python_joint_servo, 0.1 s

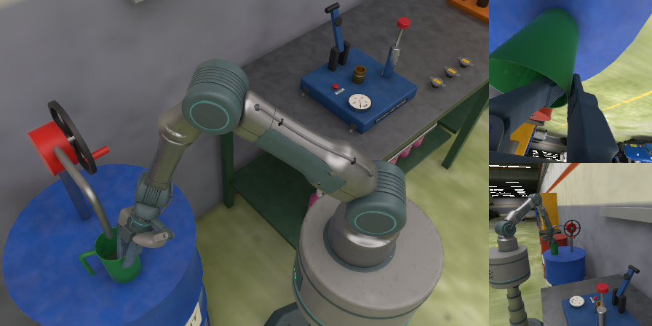R joints 5 50 109 85 24 -139, 622 50 121, 33 37 -87, -79 61 -4, 5. Torso joints 397. Camera 258 575 1242, 6 -62 -78, -99 -11 1
arm.servo_j([0.084, 0.875, 1.899, 1.491, 0.413, -2.418])
arm.gripper.move(0.005)
torso.move(0.397)

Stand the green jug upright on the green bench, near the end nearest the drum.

arm.servo_j([0.082, 0.875, 1.899, 1.492, 0.413, -2.419])
arm.gripper.move(0.000)
